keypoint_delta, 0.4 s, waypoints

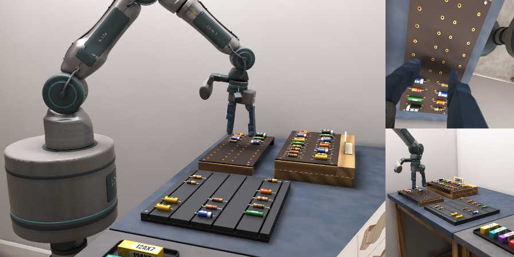R 132 326 1348, -11 99 5, -93 -12 36, 60. Camera 394, 0 23 97, 100 1 0

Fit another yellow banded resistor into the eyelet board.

R526491336500500501500500501
